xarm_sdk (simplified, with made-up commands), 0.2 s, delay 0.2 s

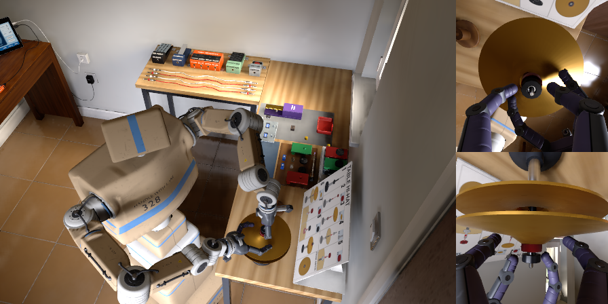R 455 115 172, 27 83 -48, -95 31 0, 90, tips 0 -53 146, 0 53 147. L 462 136 204, 0 1 -100, 70 -71 0, 42, tips 0 30 146, 0 -29 147. Base. Camera 811 -486 1467, -41 50 -76, 79 62 -2
right.set_servo_cartesian([454.9, 114.8, 171.9, -180.0, 61.5, -108.1])
right.set_gripper_position(605)
right.move_thumb(0.0, -53.1, 145.8)
right.move_index(0.0, 53.2, 146.9)
left.set_servo_cartesian([462.4, 135.7, 204.2, -179.8, -0.3, 44.6])
left.set_gripper_position(283)
left.move_thumb(0.0, 29.6, 145.8)
left.move_index(0.0, -28.9, 146.8)
base.move(0.0, 0.0, 0.0)

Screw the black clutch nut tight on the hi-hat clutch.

right.set_servo_cartesian([454.4, 115.1, 169.2, -180.0, 61.4, -108.2])
right.set_gripper_position(604)
right.move_thumb(0.0, -53.2, 145.8)
right.move_index(0.0, 53.2, 146.1)
left.set_servo_cartesian([462.0, 134.8, 204.2, -179.9, -0.2, 44.7])
left.set_gripper_position(176)
left.move_thumb(0.0, 20.6, 143.8)
left.move_index(0.0, -14.9, 142.8)
base.move(0.1, -0.1, 0.0)
